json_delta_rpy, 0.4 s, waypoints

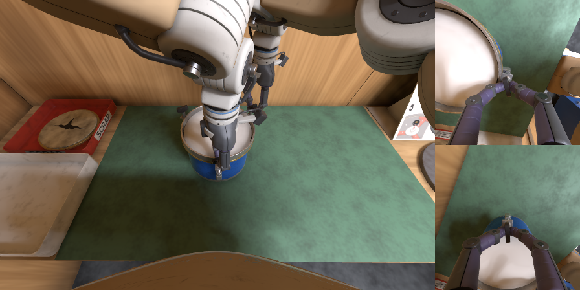R 503 -105 175, 0 0 -100, -87 -50 0, 0, tips 0 -9 145, 0 8 145. L 316 -4 175, 0 1 -100, -96 -26 0, 1, tips 0 8 145, 0 -9 145. Base. Head 0 53. Camera 99 0 526, 59 0 -80, 0 -100 0

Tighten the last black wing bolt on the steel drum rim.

{"right": {"position": {"x": -0.9, "y": 0.2, "z": 0.7}, "rotation": {"roll": 0.0, "pitch": -0.1, "yaw": -16.3}, "thumb": {"thumb_x": 0.0, "thumb_y": 35.9, "thumb_z": -28.2}, "index": {"index_x": 0.0, "index_y": -49.2, "index_z": -46.2}}, "left": {"position": {"x": 0.4, "y": 0.1, "z": 0.7}, "rotation": {"roll": 0.0, "pitch": 0.1, "yaw": -25.9}, "grip": 0.00, "thumb": {"thumb_x": 0.0, "thumb_y": -36.9, "thumb_z": -28.2}, "index": {"index_x": 0.0, "index_y": 48.7, "index_z": -44.6}}, "base": {"forward": 0.2, "left": 0.0, "turn_left": 0.0}, "head": {"pan": 0.2, "tilt": 0.0}}
